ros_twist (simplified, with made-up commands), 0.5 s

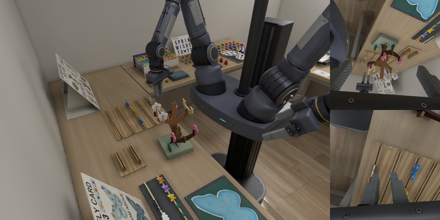R 324 -250 174, 0 0 -100, 95 30 0, 19. L 282 328 314, 18 -66 -73, 97 26 0, 110. Base. Camera 816 547 731, -45 -68 -58, -82 57 -4

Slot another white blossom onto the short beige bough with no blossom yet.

right_twist: {linear: {x: -0.051, y: -0.091, z: -0.160}, angular: {x: 0.00, y: 0.01, z: -0.66}}
right_gripper: {position: 0.019}
left_twist: {linear: {x: 0.000, y: 0.000, z: 0.000}, angular: {x: 0.00, y: 0.00, z: 0.00}}
left_gripper: {position: 0.110}
cmd_vel: {linear: {x: 0.000, y: 0.000}, angular: {z: 0.000}}
